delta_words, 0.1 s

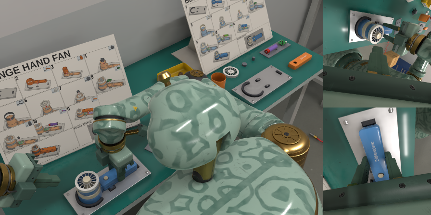R -122 809 569, 0 100 0, 64 0 -77, 33. L -250 691 461, 54 70 46, 54 -71 44, 0. Base. Camera 848, 0 70 71, 100 0 0

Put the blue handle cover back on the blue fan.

R up 1 tipaway 0 close 33 L left 1 away 1 open 1 B500500500
